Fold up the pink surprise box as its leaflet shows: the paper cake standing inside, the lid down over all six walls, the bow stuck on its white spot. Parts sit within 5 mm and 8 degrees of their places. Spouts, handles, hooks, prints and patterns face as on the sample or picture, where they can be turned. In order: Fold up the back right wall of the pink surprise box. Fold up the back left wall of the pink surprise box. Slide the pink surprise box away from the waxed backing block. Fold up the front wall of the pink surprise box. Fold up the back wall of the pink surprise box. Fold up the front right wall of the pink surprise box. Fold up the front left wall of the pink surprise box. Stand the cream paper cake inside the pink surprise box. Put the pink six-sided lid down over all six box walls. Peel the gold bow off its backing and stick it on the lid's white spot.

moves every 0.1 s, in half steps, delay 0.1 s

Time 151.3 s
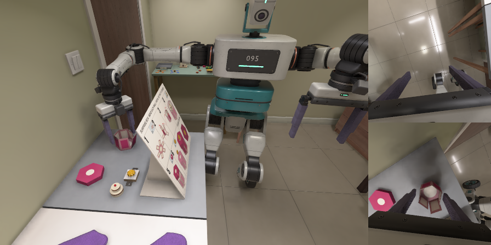C533 R432615400500600500569500573090e440545474 L604587358500600500402500522128e674529383

R502462500500510500500
R502486500500520500500
R502498500500530500500
R502500500500536500500
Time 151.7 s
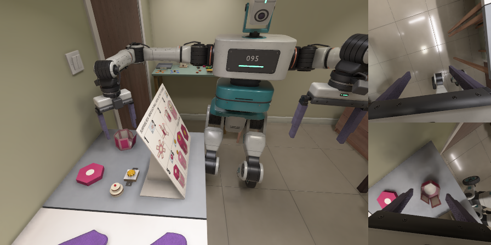C533 R432610399500600500578500562109e440545474 L604587358500600500402500522128e674529383

R502502500500538500500
R504502499500538500500
R504500499500538500500
R502500500500538500500
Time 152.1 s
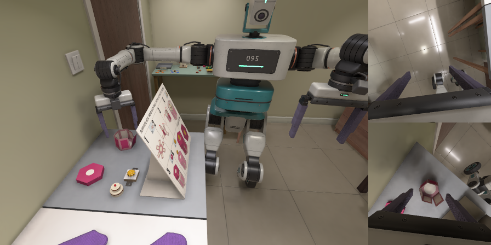C533 R433610399500600500593500537109e440545474 L604587358500600500402500522128e674529383

R502500500500538500500
R502500500500538500500
R504500499500538500500
R504500499500538500500
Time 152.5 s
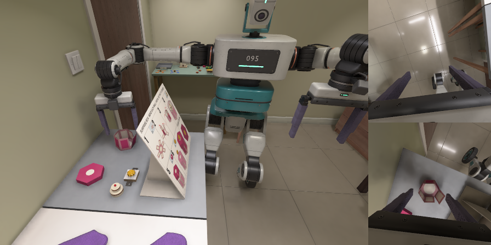C533 R433610399500600500600500509109e440545474 L604587358500600500402500522128e674529383

R502500500500538500500
R502500500500538500500
R502500500500530500500
R502504500500520500500
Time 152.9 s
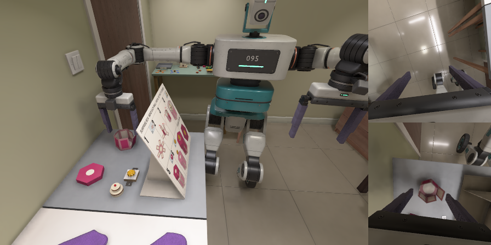C533 R434610399500600500598500482109e440545474 L604587358500600500402500522128e674529383

R500520500500510500500
R498536500500504500479
R496536501
R492524502500500500460
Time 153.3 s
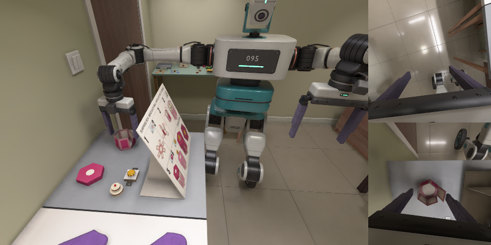C533 R433616399500600500597500477108e440546474 L604587358500600500402500522128e674529383

R490510502500500500460
R492502502500500500481
R496500501
R498500500500500500521
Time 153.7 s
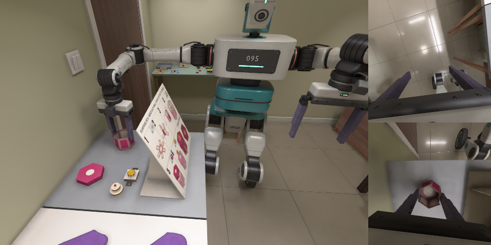C533 R432617399500600500597500476069e440546474 L604587358500600500402500522128e674529383

hold
hold
hold
hold
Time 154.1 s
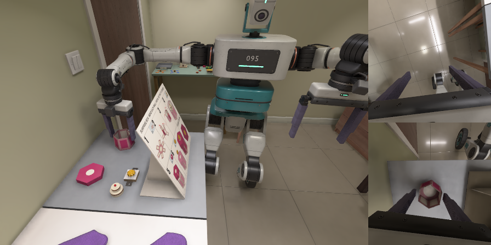C533 R432617400500600500597500476090e440546474 L604587358500600500402500522128e674529383

hold
R500496500500498500538
R500472500
R500450500
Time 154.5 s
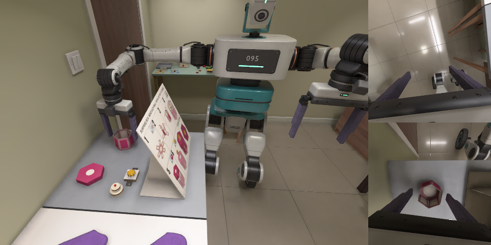C533 R432615400500600500597500477128e440546474 L604587358500600500402500522128e674529383

R500462500
hold
hold
hold
hold
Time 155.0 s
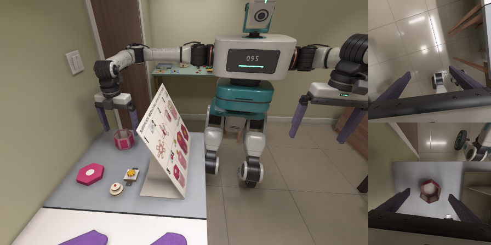C533 R432610400500600500597500477128e440545474 L604587358500600500402500522128e674529383

R505494474498494498460e501488484 Le500502500
R509490447494484499460
R513490417490474500460
R517498398487468499500
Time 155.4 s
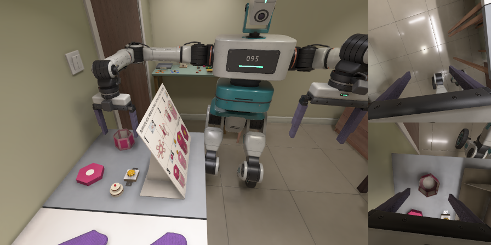C533 R434609389501600496599499488116e440543467 L604587358500600500402500522128e674529383

R520500390485464499460
R520500390485464499460
R519502388485464499460
R519508388485464499460
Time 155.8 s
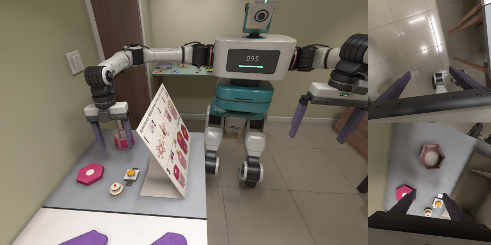C533 R438609365505599487599497516088e444543448 L604587358500600500402500522128e674529383

R520516390485464499460
R519518394485466499472
R515516415488472501500
R512510438490480502500
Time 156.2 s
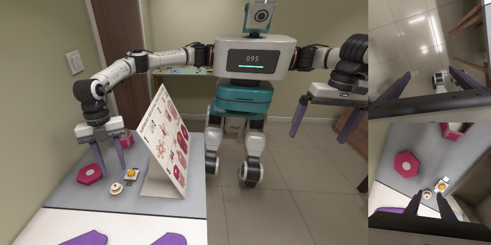C533 R442612343510597480592499540048e454546429 L604587358500600500402500522128e674529383

R503504467494490501500
hold
R500500500
hold
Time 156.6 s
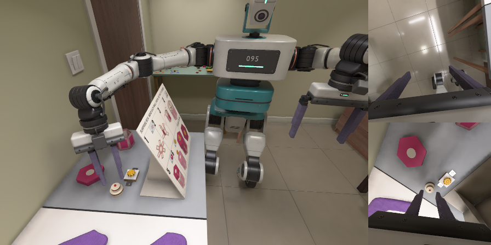C533 R443613339511597478590500544041e456546426 L604587358500600500402500522128e674529383

hold
hold
R502516498500498500500
R503532495
R501538496
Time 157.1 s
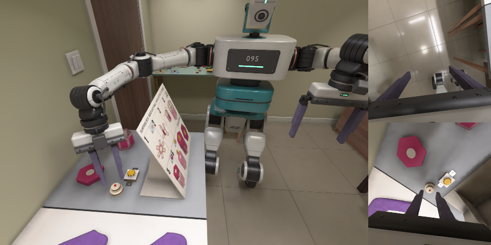C533 R443615339511597478589500545041e457548425 L604587358500600500402500522128e674529383

R500534500
R500524500
R500512500
R500504500
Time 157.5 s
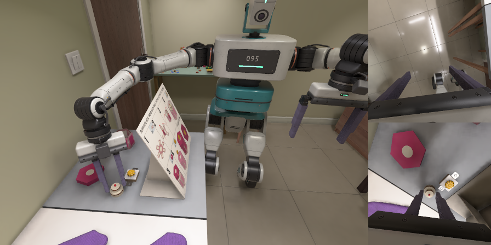C533 R443621338511597478589500545041e457550425 L604587358500600500402500522128e674529383

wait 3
R500500500500500500497
R500500500500500500496
hold
hold
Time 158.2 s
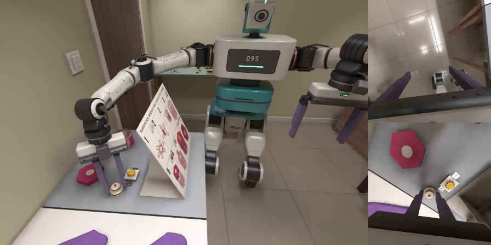C533 R443622338511597478589500545041e457550425 L604587358500600500402500522128e674529383

R500500500500500500497
hold
R500500500500500500497
hold
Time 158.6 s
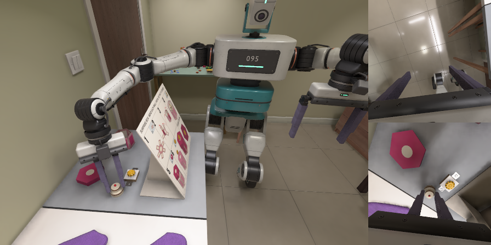C533 R443622338511597478589500545031e457550425 L604587358500600500402500522128e674529383

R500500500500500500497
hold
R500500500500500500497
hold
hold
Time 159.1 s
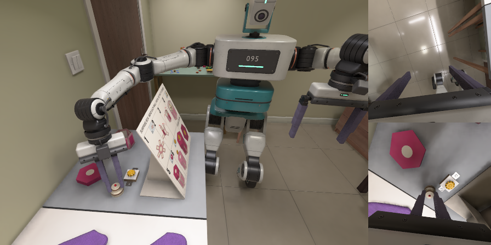C533 R443622338511597478589500545027e457550425 L604587358500600500402500522128e674529383

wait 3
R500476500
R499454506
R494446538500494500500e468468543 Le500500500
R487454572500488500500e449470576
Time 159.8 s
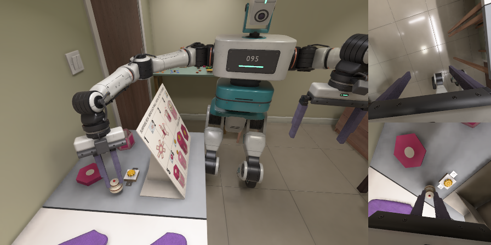C533 R443614341511597478589500546027e454546429 L604587358500600500402500522128e674529383

R483464595500484500500
R483472602502482500500
R481474604502482498500
R481474606502482498500
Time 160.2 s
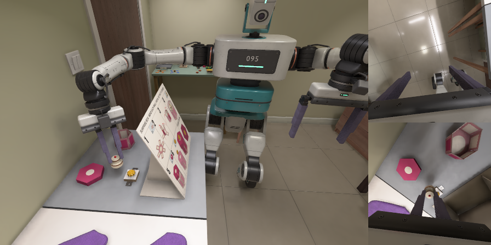C533 R439607363513597480582501557027e443543450 L604587358500600500402500522128e674529383

R481478606502482500500
R483484606502482500500
R481492606502482498500
R481496604500484498500
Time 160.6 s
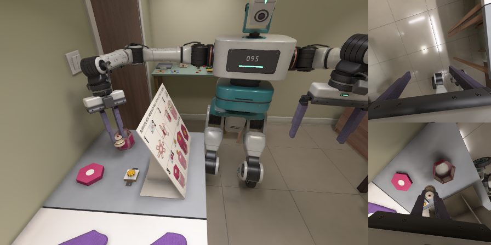C533 R435603386516597482574501567027e440545471 L604587358500600500402500522128e674529383

R486498587502486500500
R490500561502490500500
R494500532
hold
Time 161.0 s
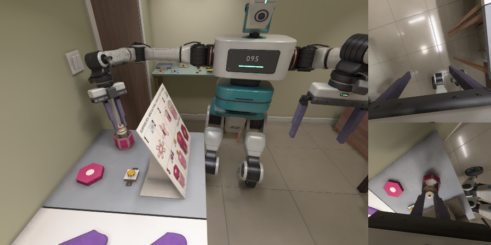C533 R432603400517597483569501572027e440546483 L604587358500600500402500522128e674529383

hold
hold
hold
R500518500
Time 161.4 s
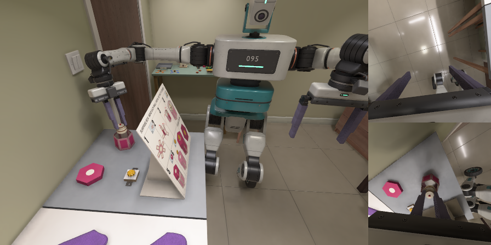C533 R432603400518597483569500572027e440546483 L604587358500600500402500522128e674529383

R502538500
R502558500500498500500
R500568500
R500560500500500500500
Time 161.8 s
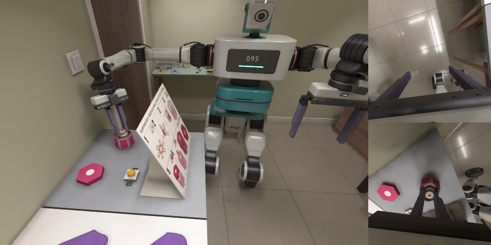C533 R433614400518597484568500573027e440547483 L604587358500600500402500522128e674529383

R500544500
R500528500
R500514500500500500507
R500504500
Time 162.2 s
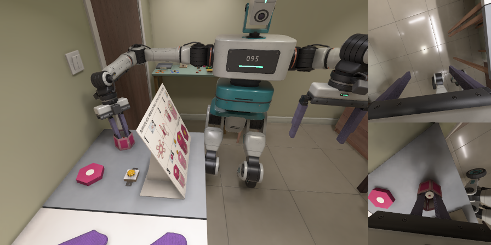C533 R433621400518597484568500573027e440548483 L604587358500600500402500522128e674529383

hold
hold
hold
hold
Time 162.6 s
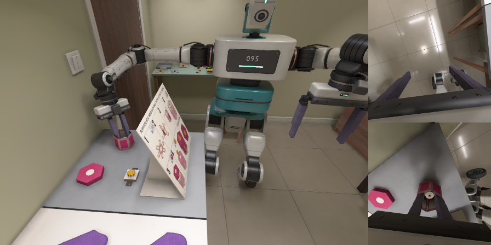C533 R433621400518597484568500573034e440548483 L604587358500600500402500522128e674529383

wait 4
R500478500
R500456500
R500446500
R500448500500500500540
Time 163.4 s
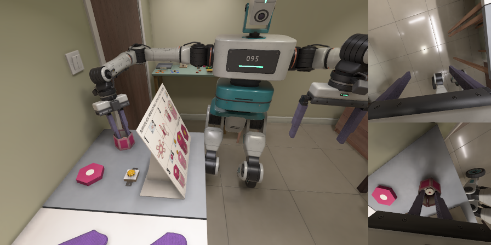C533 R433614400518597483568500573034e440547483 L604587358500600500402500522128e674529383

R500456500500500500540
R500468498500500500540
R500484498500500500540
R500494500500500500540
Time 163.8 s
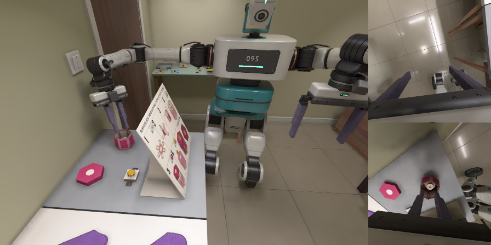C533 R433606400518597483568500573049e440547483 L604587358500600500402500522128e674529383

R500498500500500500540
R500500500500500500540
R500500500500500500540
R500502500500500500540
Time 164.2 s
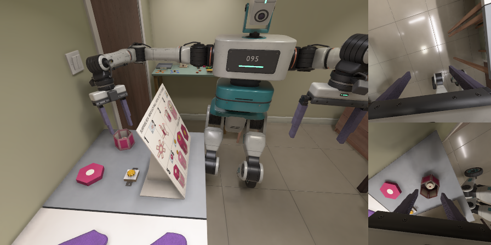C533 R433606400518597483568500573097e440547483 L604587358500600500402500522128e674529383

R500502500500500500531
R500500500
hold
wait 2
R493502485502514500471
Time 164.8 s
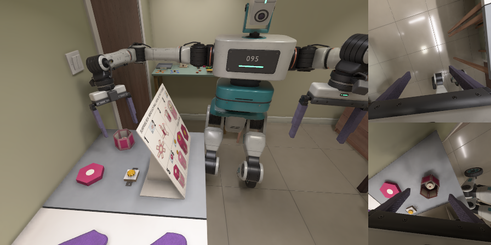C533 R433606400518597483568500573128e440547483 L604587358500600500402500522128e674529383

R488502470502530500500
R486502462502536500500
R484502462502538500500
R482504461502538502500e500490469 Le500500500
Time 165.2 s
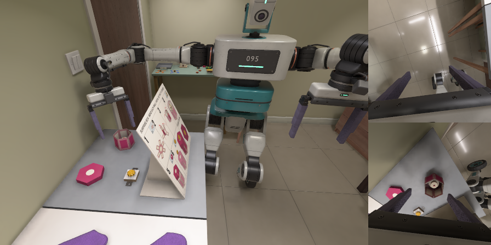C533 R430607393514597482582499557100e440546477 L604587358500600500402500522128e674529383

R482504461502538502500
R484500461502538502500
R484502462502538500500
R482502463500538500500
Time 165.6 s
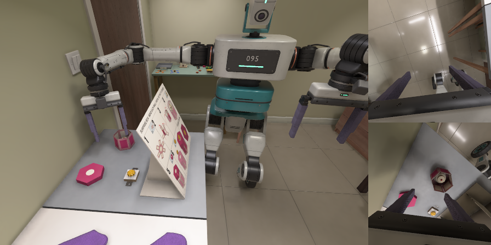C533 R426607385508598480595498530099e440545470 L604587358500600500402500522128e674529383

R482502463502538502500
R484502462502538502500
R484504462502538502500
R482504463502538502500
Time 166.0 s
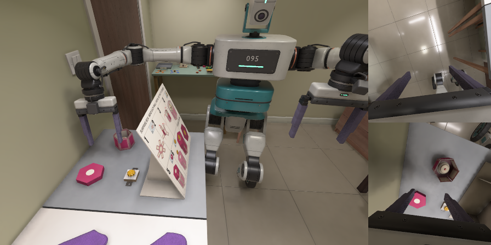C533 R422608377502598480600498501099e441544461 L604587358500600500402500522128e674529383

R482502463502538500500
R482502463500538500500
R484504462500538502500
R484510464502538502500
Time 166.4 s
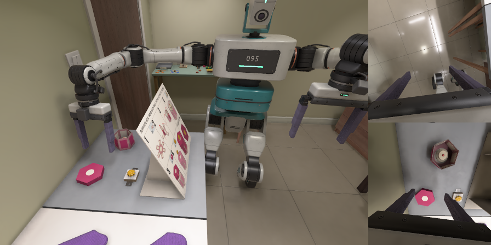C533 R419608368497598482596498472099e443544451 L604587358500600500402500522128e674529383

R485516466502538502500
R486522470502538502500
R486526472502538502500
R486528474502538500500
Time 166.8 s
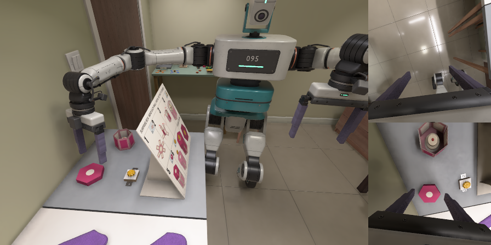C533 R415612361492599486584499446099e447545440 L604587358500600500402500522128e674529383

R489528476502536500500
R492522479500530502500
R493514485500522502500
R494506493
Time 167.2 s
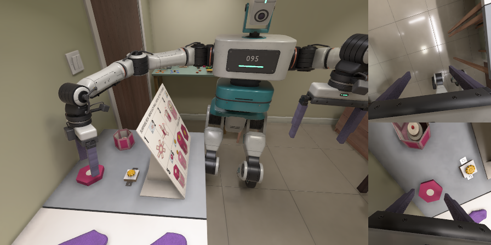C533 R413618357489599490568500427099e452547431 L604587358500600500402500522128e674529383

R499502496
hold
R500500500500500500500
hold
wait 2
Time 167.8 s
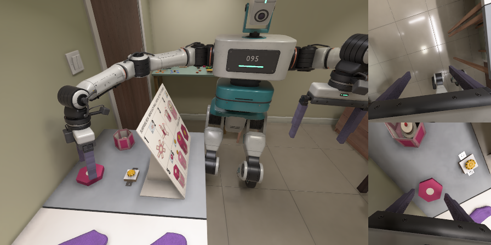C533 R413618356489599490566500425099e453547430 L604587358500600500402500522128e674529383

R500512500
R500524500500502502500
R502530498
R502528498498500500500
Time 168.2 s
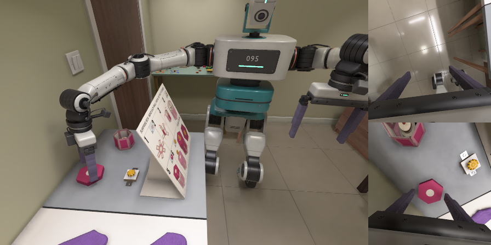C533 R413622356488599490565501424099e453549430 L604587358500600500402500522128e674529383

R500522500
R500512500
R500504500
hold
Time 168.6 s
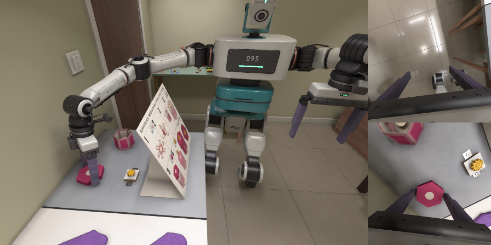C533 R413626356488599489565500424099e453550431 L604587358500600500402500522128e674529383

hold
hold
R500500500500500500497
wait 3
R500500500500500500497
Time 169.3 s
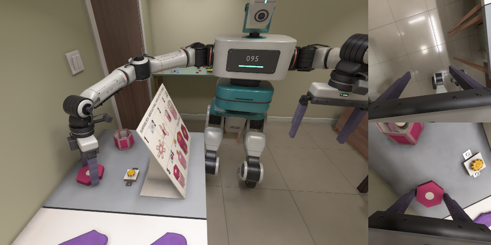C533 R413626356488599489565500424096e453550431 L604587358500600500402500522128e674529383

hold
R500500500500500500497
hold
R500500500500500500497
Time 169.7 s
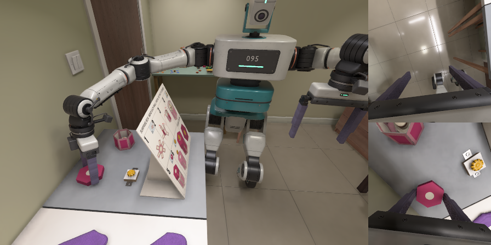C533 R413626356488599489565500424090e453550431 L604587358500600500402500522128e674529383

hold
R500500500500500500497
hold
R500500500500500500497
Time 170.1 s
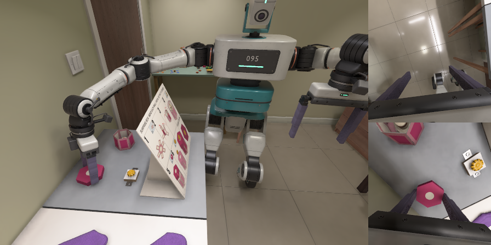C533 R413626356488599489565500424082e453550431 L604587358500600500402500522128e674529383

hold
R500500500500500500497
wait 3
R504482507500496500500
R508460519500492500500
R517446541500482500500e463464565 Le500500500
R527442562502470500500
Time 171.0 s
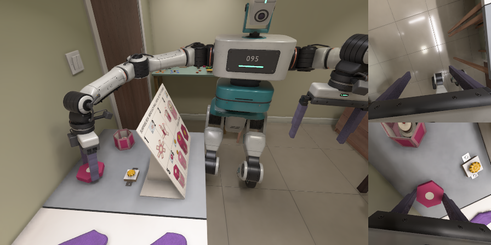C533 R414620359488599489569500428082e448546439 L604587358500600500402500522128e674529383

R534442575502466500500
R535446579500466498500
R538464584500466498500
R540484592502464500500
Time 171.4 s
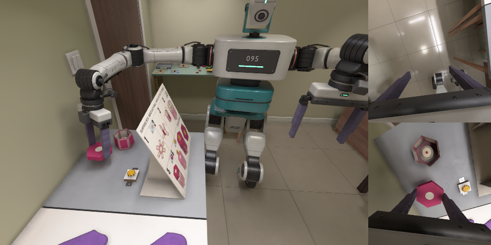C533 R421608375491599486585500447082e441543461 L604587358500600500402500522128e674529383

R540496594502464500500
R539500590502466498500
R534500575502472498500
R524500554504480497500
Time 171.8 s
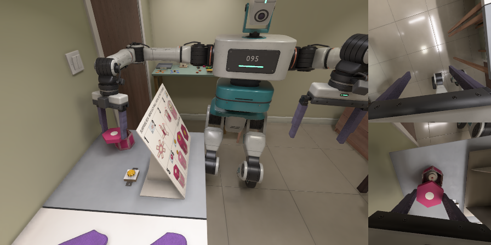C533 R430607394494599484595501470082e440546481 L604587358500600500402500522128e674529383

R512500528504488497500
R504502509
hold
hold
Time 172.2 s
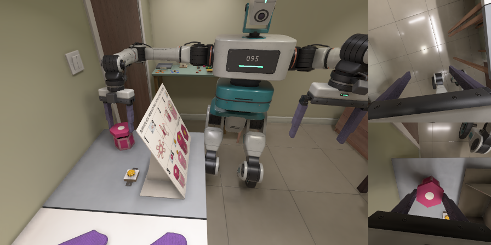C533 R432607399496599485597500477082e441546484 L604587358500600500402500522128e674529383

hold
R500510500500502500500
R500518500
R500520500
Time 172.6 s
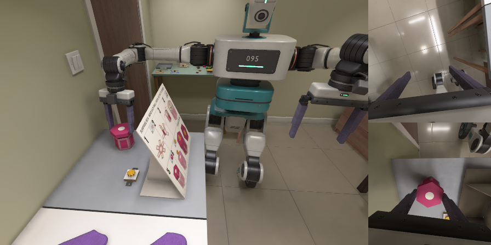C533 R432609399496599485597500476082e441547484 L604587358500600500402500522128e674529383

R500518500
R500516500
R500514498
R500512500
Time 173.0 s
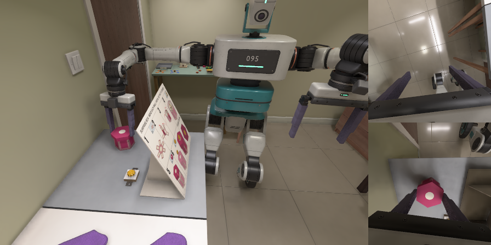C533 R432613399496599485597500476082e441547484 L604587358500600500402500522128e674529383

R500512500
R500508500
hold
hold
R500502500500500500500
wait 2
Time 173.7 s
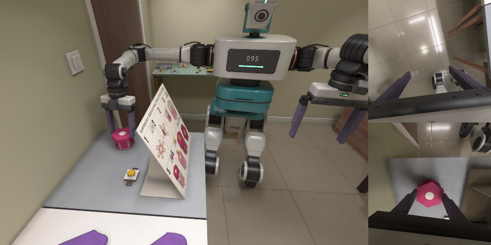C533 R432614399496599485597500476082e441547485 L604587358500600500402500522128e674529383

R498502500500500500512
hold
hold
R500502500
hold
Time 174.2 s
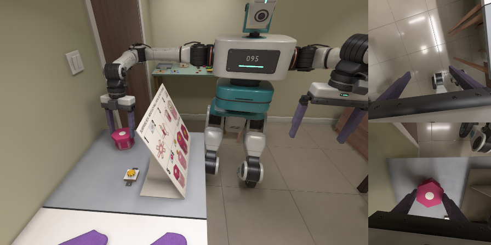C533 R432614399496599485597500476092e441547485 L604587358500600500402500522128e674529383

hold
hold
hold
R500486500
R502464500
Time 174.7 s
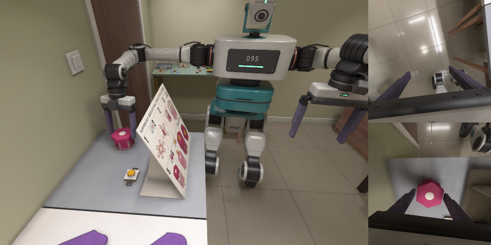C533 R432614399496599485597500476094e441547485 L604587358500600500402500522128e674529383

R506458489498494500460
R512474469498482498460
R519492453496472499460
R523498444494466499460
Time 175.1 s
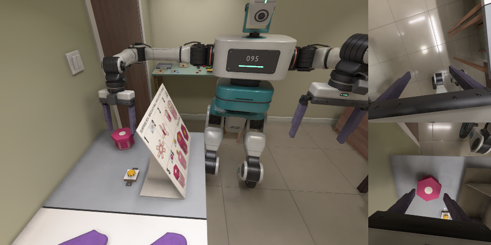C533 R434608395498599483599499485073e440546480 L604587358500600500402500522128e674529383

R524498440493462497479
R524500440493462497500
R525502442491462498500e501490457
R525500442491462498500e504490458
